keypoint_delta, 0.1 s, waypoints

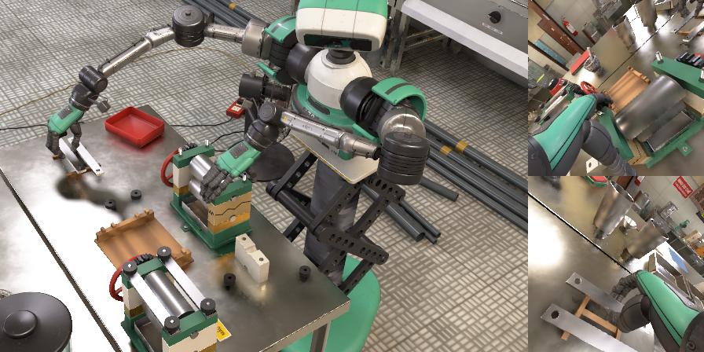R -473 1127 1482, 0 100 0, -81 0 -59, 18, tips 14 30 124, 24 63 125, 6 63 125, -10 42 56, -22 42 51. L -11 1027 1240, 0 100 0, 87 0 49, 96, tips 15 22 118, 21 -115 119, 4 -116 120, -12 -116 116, -28 -114 96. Base. Camera 1183, 5 62 78, 100 -7 0

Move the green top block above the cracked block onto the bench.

R496516501487500492509500509t503526490i498487496m500488495r500499501l500500500 L500500499501498501500500502t500501500i500500500m500501500r500500500l500501500 B500500500
